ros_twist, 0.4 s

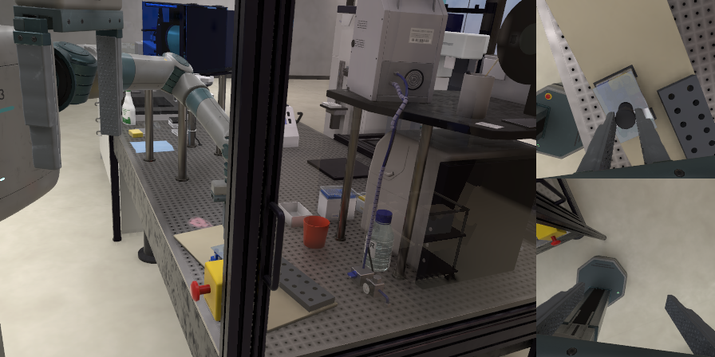R 358 -219 1446, 0 0 -100, 0 -100 0, 128. L 404 482 984, 0 0 -100, 90 43 0, 31. Base. Camera 623 -692 1597, -11 93 -34, 99 14 7

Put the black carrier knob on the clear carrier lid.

right_twist: {linear: {x: 0.000, y: 0.000, z: 0.000}, angular: {x: 0.00, y: 0.00, z: 0.00}}
right_gripper: {position: 0.128}
left_twist: {linear: {x: 0.000, y: 0.000, z: -0.029}, angular: {x: 0.01, y: -0.01, z: -0.06}}
left_gripper: {position: 0.000}
cmd_vel: {linear: {x: 0.000, y: 0.000}, angular: {z: 0.000}}
